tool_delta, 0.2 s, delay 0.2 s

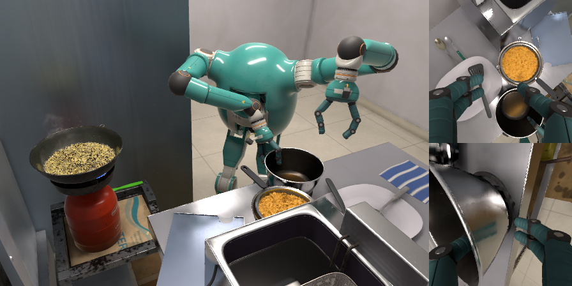R 252 805 1105, 39 80 -46, -45 60 66, 42, tips 0 -30 145, 12 29 147, -12 29 147. L 361 510 858, -10 94 -33, -96 0 30, 50, tips 0 34 146, 12 -34 146, -12 -33 147. Camera 1641, 1 54 84, 100 -2 0

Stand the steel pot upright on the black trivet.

R498475447500500500501t500500500i500500500m500500500 L500500500500500500501t500501500i500500500m500500500
